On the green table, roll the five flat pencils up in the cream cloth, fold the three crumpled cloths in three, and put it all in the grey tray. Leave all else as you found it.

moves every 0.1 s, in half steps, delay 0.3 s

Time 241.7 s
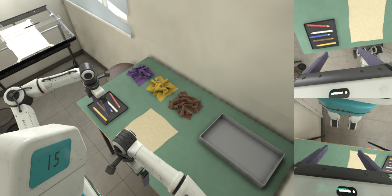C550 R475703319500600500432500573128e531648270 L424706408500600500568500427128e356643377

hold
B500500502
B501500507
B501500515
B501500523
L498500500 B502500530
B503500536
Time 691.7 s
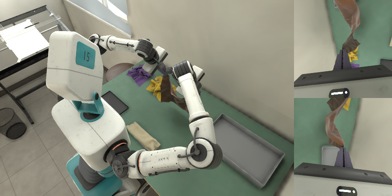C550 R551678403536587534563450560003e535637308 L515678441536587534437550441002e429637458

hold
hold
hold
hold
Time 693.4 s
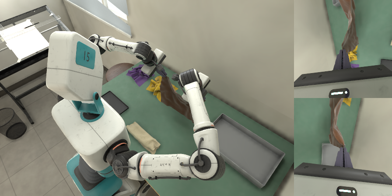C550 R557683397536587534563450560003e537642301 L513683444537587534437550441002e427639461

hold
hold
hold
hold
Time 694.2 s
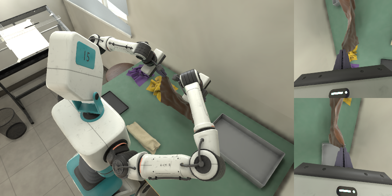C550 R557683397536587534563450560003e537642301 L513683444536587534437550441002e426639461

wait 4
R504500503502500500500 L504502503502500500500
R511502509 L509502511502500498500
R520504514502500498500 L516504518502500498500
R527506521503502496500 L521506526503500496500
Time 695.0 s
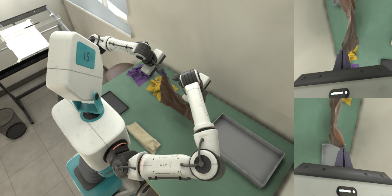C550 R557683397536587534563450560003e537642301 L513683444536587534437550441002e426639461

R531506526505500495500 L526506529505500495500
R534506528505500495500e502498514 L530506533505500495500
R534508528505500493500 L532508534503500494500
R534508528505500493500 L530510535503500494500e504506502
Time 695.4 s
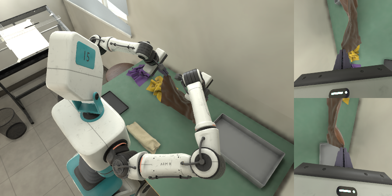C550 R561684400538586536562448559003e538643303 L516684447538585536438552442002e427640461

R533510526503500496500 L526508533505500495500
R529510523503500496500 L523508525505500495500
R520510516503500496500 L517510520
R511510511 L512510513502500498500
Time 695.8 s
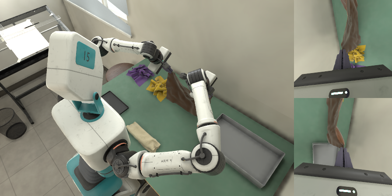C550 R568686406541583538560444557003e538643306 L522686454540583538439555443002e429643462

R505510505502500500500 L505510505
R502510500 L500510500
R498510496 L498512498
R496512497498500500500 L496514497498500502500
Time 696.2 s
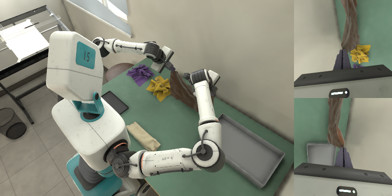C550 R573688410543581540559442556003e539645309 L527688460542581540441558444002e430644462

R496516497498500502500 L496514497
R496516497498500502500 L495514495498500502500
R495516495498500502500 L493516495498500502500
R493516493496500502500 L493516495496500502500
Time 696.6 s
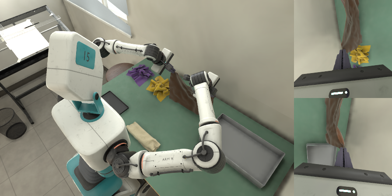C550 R573691410543581540559442556003e540645309 L527691459542581540441558444002e430646463

R489518489497500504500 L491518491496500502500
R486518486497500504500 L486520486497500504500
R482520482497500504500 L480520482497500504500
R475522479495500507500 L475520477495500507500
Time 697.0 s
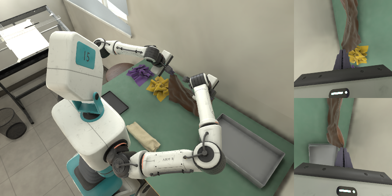C550 R572694409541583539560444557003e540646308 L525694458541583538440556443002e430647464

R473522475493500507500 L473522473493500507500
R473522473493500507500 L473524473493500507500e496498502
R471524473495500507500 L471524473495500507500
R471524473495500507500 L471524473495500507500
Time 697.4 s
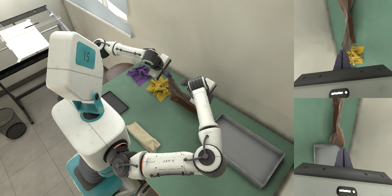C550 R568699405538585536562448559003e541648306 L521699454538585536438552442002e429648465

R473524473493500507500 L473524475493500507500
R473526475493500507500e497500488 L475524475493500507500
R473526475493500507500 L473526475493500507500
R473524475493500507500 L473526475495500507500
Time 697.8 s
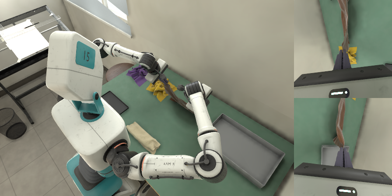C550 R562703400534588533564453560003e541649302 L515703449534588532436547440002e428648466

R473526475495500507500 L473526475495500507500
R475526475495500507500 L473526475493500509500
R473526473493500507500 L473526473493500509500
R473528473493500507500 L473526473493500507500
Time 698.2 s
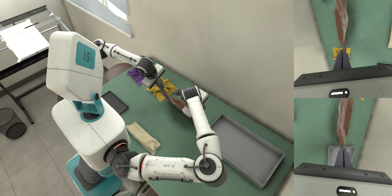C550 R555710393529592527567460563003e540650300 L509710443530591528433540437002e427650467

R473528475493500507500 L473526475493500507500e498506504
R473526475493500507500 L473526475493500507500e498502502
R473526475493500507500 L473526475495500507500
R473526473495500507500 L473526473495500507500
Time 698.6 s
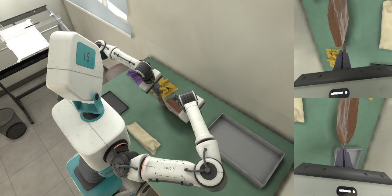C550 R549715388525594523568466564003e540653297 L503715437524594523431534435002e427653468

R473524475495500507500 L473526475493500507500
R475524475493500507500 L475524475493500507500
R475524477493500507500e499502492 L475524477495500507500
R475524477495500507500e497500492 L475524477495500507500
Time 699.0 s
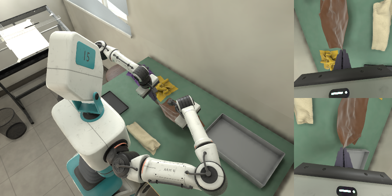C550 R543721382520596519570472566003e540655295 L497721431520596519430527434002e427654469

R475522477495500507500e499506490 L475522477495500507500
R475522477495500507500 L475522477495500505500
R475524475493500507500 L473524475493500507500
R473524473493500507500 L473524475493500507500
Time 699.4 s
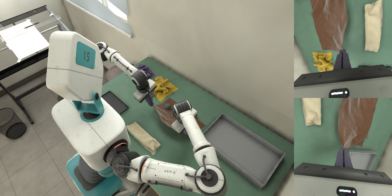C550 R538727377515598515571479567003e540656293 L491727426515598515429521433002e428657469

R471524473493500507500 L473524473493500507500
R471524473495500507500 L471524473495500507500
R473524473495500507500 L471526473495500507500
R473524475493500507500 L473524473493500507500
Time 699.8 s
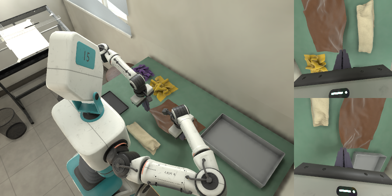C550 R533731372511599511572484568003e540658291 L486731421511599511428515432002e428659470

R473524477493500507500 L475522475493500507500
R475522477495500507500 L475522477495500507500e504504500
R477518479495500507500 L477520479495500505500e504502498
R480516480495500505500 L482516482495500505500e504512500
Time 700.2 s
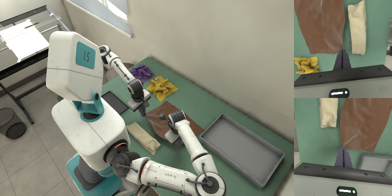C550 R526737365506600506573492568003e540661289 L479737415506600506428508432002e429663470

R482514484497500504500 L484514486
R486512488 L486512488496500502500
R491508491498500502500 L491508489
R495506495 L493504495498500502500
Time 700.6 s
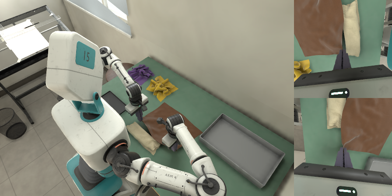C550 R521742360502600501573498569003e540662288 L474742410502600502427502431002e430665470

hold
hold
hold
hold
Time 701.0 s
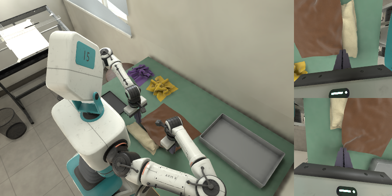C550 R518743358500600500573500569003e540664287 L472743408501600500427500431002e431666470

R502500502 L500500504
R506498501 L503498510
R512498503 L506496517
R517498504 L507494521
R517498508 L509494521
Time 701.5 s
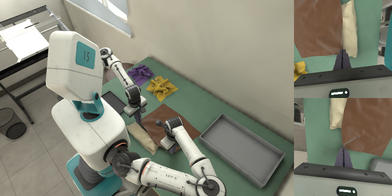C550 R519744358500600500573500569003e540664287 L471744408500600500427500431002e430666470

R515498510 L512494519
R513498510e501488512 L516496518
R514496512 L518496516
R514496514 L516496516
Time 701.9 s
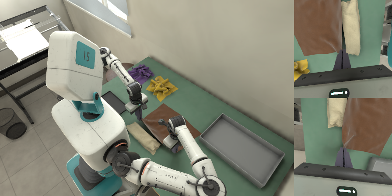C550 R522743359500600500573500569003e540664287 L473742412500600500427500431002e428666472

R516496514 L518496518
R516496514 L520496520
R516498514 L518498518
R518502516 L518502518
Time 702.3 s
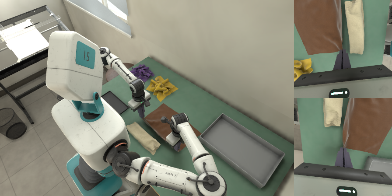C550 R525743362500600500573500569003e541662290 L477741416500600500427500431002e427666472

R518506516 L520506518
R518510518 L520512518
R518514518 L518516518
R516516516 L518516516
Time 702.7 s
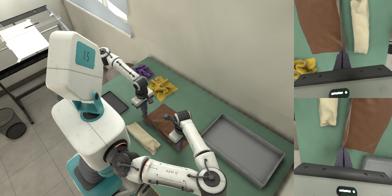C550 R529743366500600500573500569003e542661293 L482741421500600500427500431002e427667473

R516516514 L518516516
R514516512 L514518514e504502498
R511518511 L512520513
R511518511 L513520510
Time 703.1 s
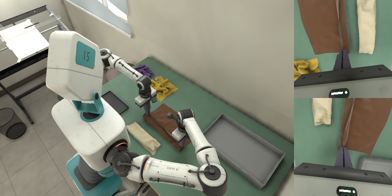C550 R532745369500600500573500569003e543661297 L485744424500600500427500431002e428669472

R511520509 L511522509
R509520507e502498516 L509522509
R507518507 L507520507
R505518505 L505520505
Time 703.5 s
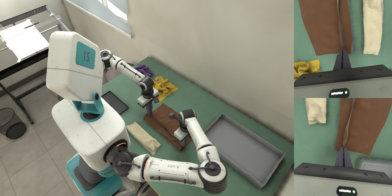C550 R535749372500600500573500569003e544663300 L488748427500600500427500431002e429671472

R504520503 L505522505
R504518503 L504518503
R502514504 L502514502
L502508502
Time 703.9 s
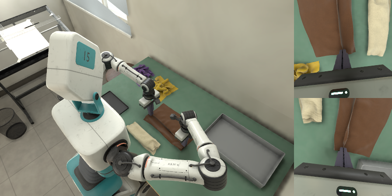C550 R537754373500600500573500569003e545663302 L490754429500600500427500431002e430674472

hold
hold
hold
R498506498500500500511 L500500500500500500512
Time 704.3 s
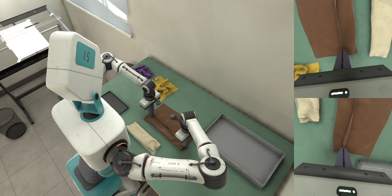C550 R538756374500600501573499569003e545664303 L491756429500600500427500431002e430675472

hold
L500500500
hold
R500504500
hold
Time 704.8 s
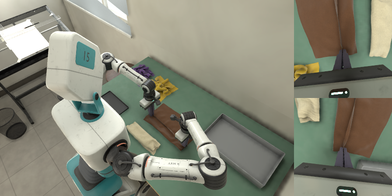C550 R537756374501600500573499568003e545664303 L491756429500600500427500431012e430675472

hold
hold
R502500504 L502500504
R507502505 L507502505
R509502509 L509502509
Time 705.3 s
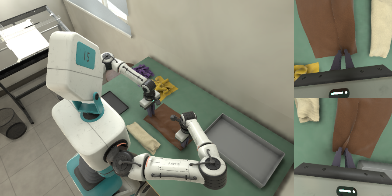C550 R538756374500600500573500569014e545664303 L491756429500600500427500431014e430675472

R511500511 L511502511
R512500513 L511500511
R512500513 L511500511
R514500512 L511500511
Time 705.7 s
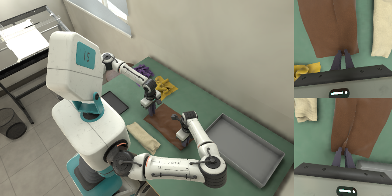C550 R539757375500600500573500568014e545664304 L492757430500600500427500431014e430676472

R514500512 L513500510
R514500512 L513500510
R514500512 L512500513
R514500512 L512500513
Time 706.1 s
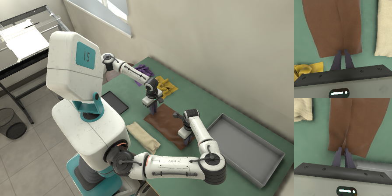C550 R542757378500600500573500568014e546664307 L495757433500600500427500431014e431676471

R514500512 L511500511
R514500512 L511500511
R514500512500500500503 L511500511500500500503
R511496511 L511496509
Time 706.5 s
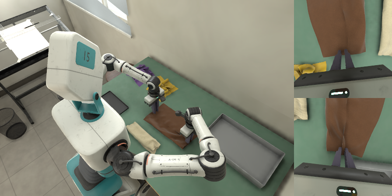C550 R544757381500600500573500568014e546664310 L497757435500600500427500431014e432677471

R511492509500500500507 L509492509502500500507
R511488509 L509488509
R511484509500500500504 L509484511500500500504
R511482509 L507482511e498486500
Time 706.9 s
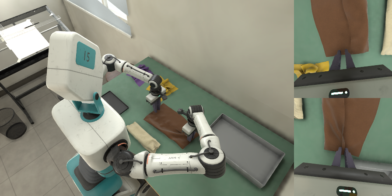C550 R547756383500600500573500569014e546665312 L500756438500600499427499431017e433677470

R511484511500500500504 L507482511500500500504e502484498
R512484513 L512484513
R514486512500502500505 L514488514500500500504
R516486512 L516486516
